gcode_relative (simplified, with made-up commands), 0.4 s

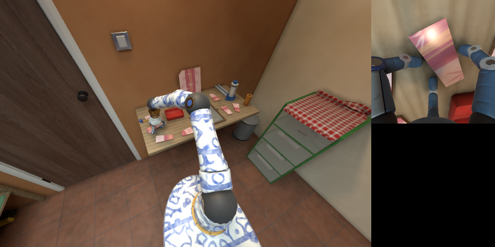R 637 141 807, 13 8 -99, 87 -50 8, 61, tips 0 -28 132, 50 29 147, -25 14 132. Base. Camera 15 126 1498, 64 -22 -74, -32 -95 0

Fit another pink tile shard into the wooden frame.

G91 G1 X0.0 Y0.0 Z0.0 A0.0 B0.0 C0.0 S39.1
M100 (index) -18.8 -11.3 -1.1
